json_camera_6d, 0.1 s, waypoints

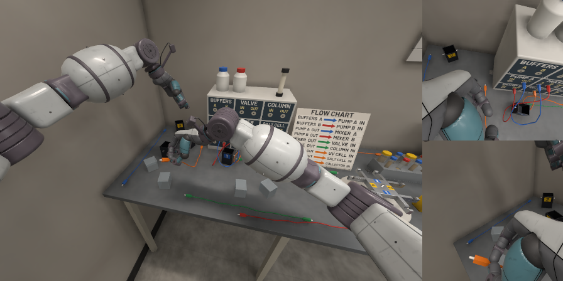R -149 76 577, -53 83 16, -46 -44 77, 0, tips 24 45 133, 28 63 135, 9 56 82. L -105 -143 682, 56 83 2, 4 0 -100, 7, tips 24 -39 133, 26 -78 135, 9 -54 93. Base. Camera 1413, 0 -82 -58
{"right": {"position": [-0.149, 0.076, 0.577], "rotation": [-0.709, -0.336, -0.620, -0.462, -0.442, 0.769], "gripper": 0.000, "thumb": [0.024, 0.045, 0.133], "index": [0.028, 0.063, 0.135], "middle": [0.009, 0.056, 0.082]}, "left": {"position": [-0.105, -0.143, 0.682], "rotation": [0.825, -0.564, 0.031, 0.038, 0.000, -0.999], "gripper": 0.007, "thumb": [0.024, -0.039, 0.133], "index": [0.026, -0.078, 0.135], "middle": [0.009, -0.054, 0.093]}, "base": [0.000, 0.000, 0.000]}

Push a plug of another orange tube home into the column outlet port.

{"right": {"position": [-0.137, 0.019, 0.523], "rotation": [-0.705, -0.467, -0.533, -0.360, -0.412, 0.837], "gripper": 0.001, "thumb": [0.026, 0.058, 0.126], "index": [0.030, 0.051, 0.127], "middle": [0.009, 0.056, 0.081]}, "left": {"position": [-0.105, -0.142, 0.682], "rotation": [0.824, -0.565, 0.038, 0.045, 0.000, -0.999], "gripper": 0.008, "thumb": [0.024, -0.039, 0.133], "index": [0.026, -0.079, 0.135], "middle": [0.009, -0.054, 0.092]}, "base": [0.000, 0.000, 0.000]}
